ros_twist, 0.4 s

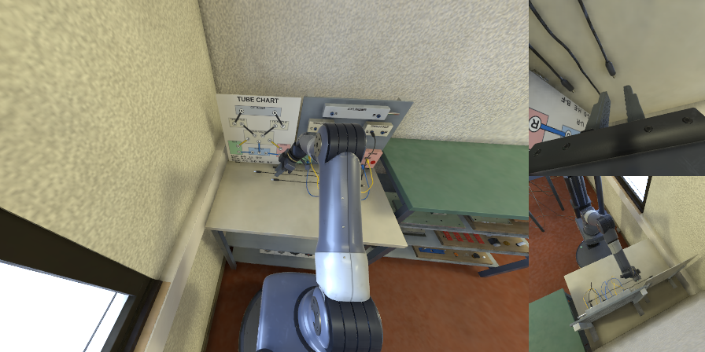R 627 163 830, -1 50 -87, -100 -1 0, 24. Camera 20 162 1486, 66 7 -75, 11 -99 0

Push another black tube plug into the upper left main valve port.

twist: {linear: {x: 0.002, y: -0.001, z: -0.030}, angular: {x: 0.00, y: 0.00, z: 0.00}}
gripper: {position: 0.024}
